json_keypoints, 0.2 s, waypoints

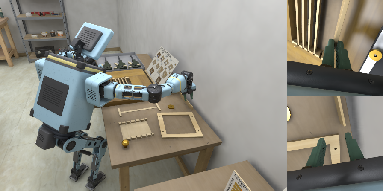R 535 -700 921, 19 -17 -97, 68 -69 25, 40. L 416 57 926, 36 -35 -86, -62 61 -50, 6. Base. Camera -689 -990 1712, 73 41 -54, 51 -86 4
{"right": {"points": [513.0, -679.0, 1037.3, 514.9, -678.9, 913.7, 555.5, -720.2, 928.8]}, "left": {"points": [373.1, 99.6, 1030.2, 408.2, 65.1, 920.0, 424.1, 49.5, 932.9]}, "base": [0.0, 0.0, 0.000]}

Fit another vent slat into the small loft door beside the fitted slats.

{"right": {"points": [512.9, -678.8, 1037.4, 515.0, -678.7, 913.8, 555.5, -720.0, 928.9]}, "left": {"points": [373.5, 100.1, 1030.1, 410.3, 63.9, 921.4, 422.7, 51.8, 931.4]}, "base": [1.2, -22.7, 0.041]}
